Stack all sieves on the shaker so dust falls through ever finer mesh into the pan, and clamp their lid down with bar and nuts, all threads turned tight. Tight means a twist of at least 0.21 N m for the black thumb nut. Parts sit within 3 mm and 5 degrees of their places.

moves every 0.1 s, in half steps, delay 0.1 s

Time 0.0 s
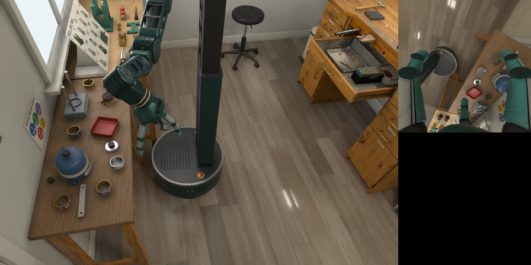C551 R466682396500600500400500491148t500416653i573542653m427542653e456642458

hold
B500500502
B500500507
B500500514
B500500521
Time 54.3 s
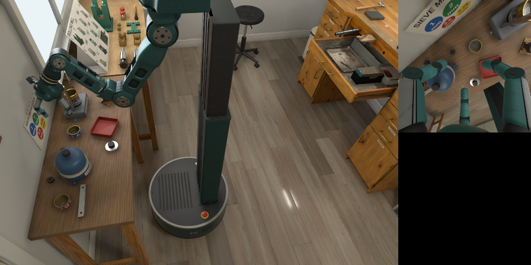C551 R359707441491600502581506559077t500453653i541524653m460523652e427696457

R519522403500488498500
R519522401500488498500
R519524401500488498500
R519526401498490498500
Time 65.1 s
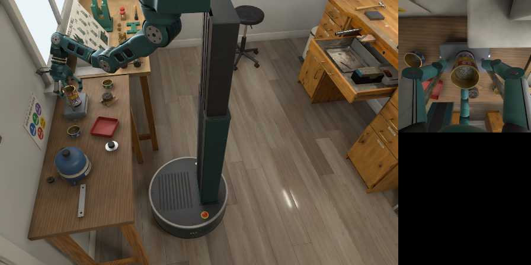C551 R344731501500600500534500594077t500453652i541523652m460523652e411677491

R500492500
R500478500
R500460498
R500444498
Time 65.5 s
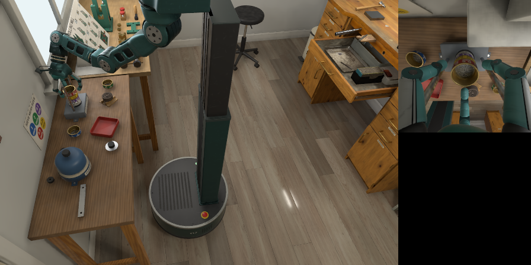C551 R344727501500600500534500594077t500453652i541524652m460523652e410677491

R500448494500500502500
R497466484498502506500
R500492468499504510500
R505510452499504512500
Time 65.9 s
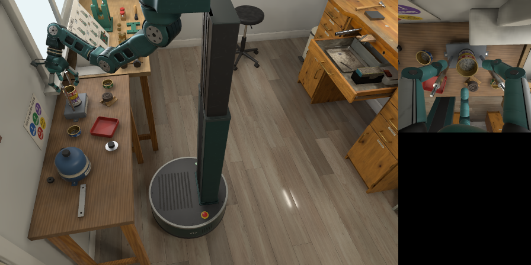C551 R344718498496600500535501594077t500453652i541524652m460523652e410677490

R509516441499498510500
R513514439500488504500
R515518435502484500500
R508526425502482500500
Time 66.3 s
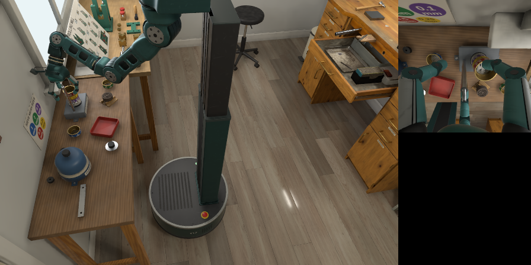C551 R346722484491600500529503596077t500453652i541524652m460523652e416686481

R510538419502486498500
R518550421502494496500
R524562429500500492500
R527568438499502490500
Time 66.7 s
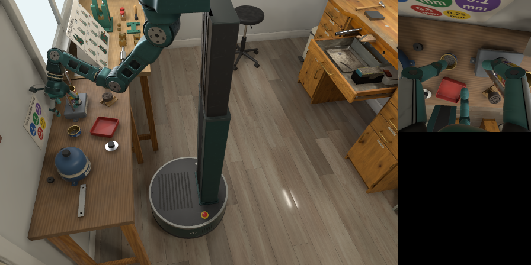C551 R349731469493600501523501597077t500453652i541524652m460523652e419690475

R523562453500502492500
R516548467500504494500
R511530477498502496500
R505516488498500498500
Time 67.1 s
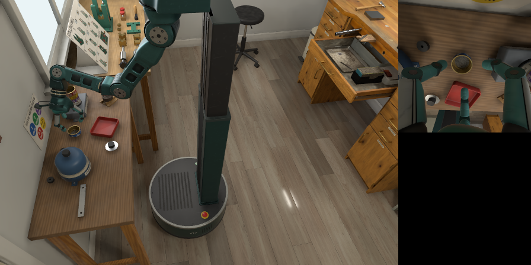C551 R354743459500600500525500597077t500453652i541524652m460523652e424694469

R502506494
hold
hold
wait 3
R500512500t500505500i496498500m504498500
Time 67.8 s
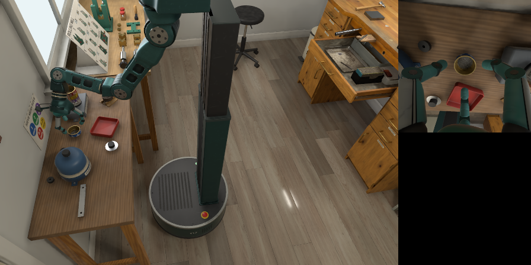C551 R354744458500600500525500597077t500453652i541524652m460523652e424694468

R502524500
R502538502t500501500i499500500m501500500
R500548502t500504499i495497499m506497499
R500544500t500501500i498499500m501499500
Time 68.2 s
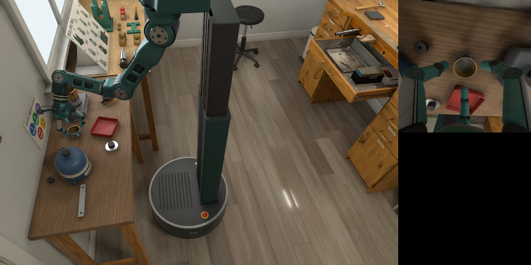C551 R355749458500600500525500597071t500457652i538522652m462522652e425695468

R500530500500502500500t500504500i496498500m504498500
R500518500t500500501i500500501m499501501
R500508500500500500500
R500502500
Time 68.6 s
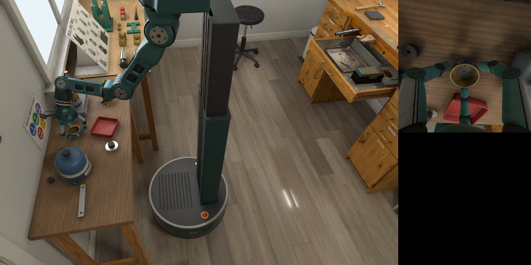C551 R355757458500600500526500597065t500459653i535520652m465520652e424695469

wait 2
Rt500504500i497498500m503498500
Rt500506500i495497500m505497500
Rt500506500
Rt500506500i495497500m505497500
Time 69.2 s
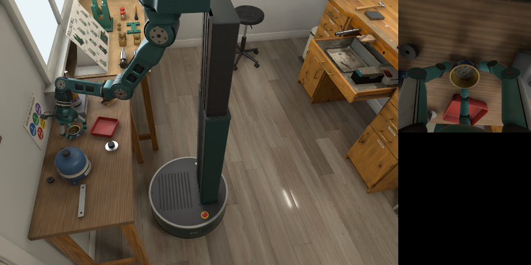C551 R354757458500600500525500597061t500462653i534520653m466520653e424695469

Rt500506500i495497500m505497500
Rt500501500i499500500m502499500
Rt500506498i493496498m507496498
Rt500511496i487492495m513492495
R500498500t500515495i482489493m518490493
R500484500
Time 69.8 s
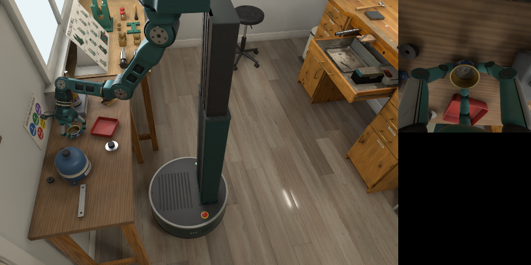C551 R355757458500600500525500597052t500466653i530517652m470517653e424695469

R500464500
R498440504500502502500
R497420510
R491404517498506502500
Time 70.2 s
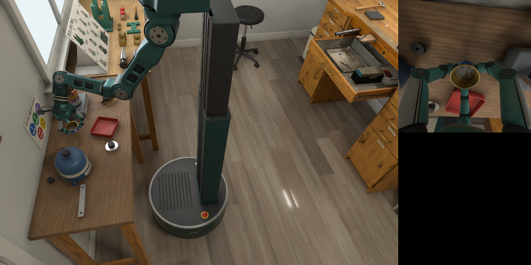C551 R354747459499600500526500597052t500467652i530517652m470517652e425695469

R485396525498508504500
R484398531498510506500
R484398533496510506500
R484398533496510506500
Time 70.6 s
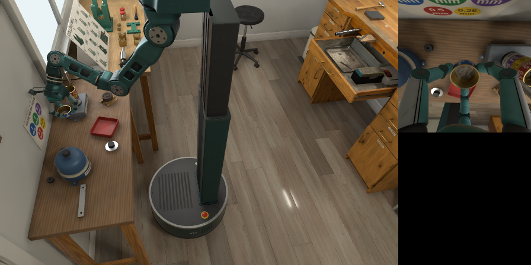C551 R351722465494600498533504594052t500467652i530517652m470517652e420691473

R484400535498510506500
R482404543498510506500
R481412551496510506500
R481434565496508504500
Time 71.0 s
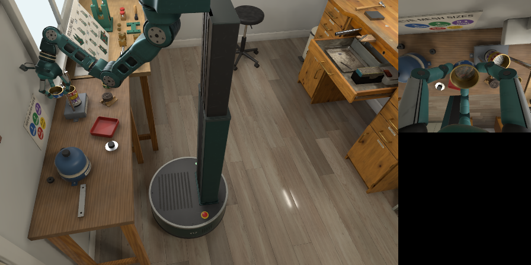C551 R347701475489599496540508591052t500467652i530517652m470517652e412683479

R480458579498504502500
R483484587
R485508587502498498500
R492534573504492494500
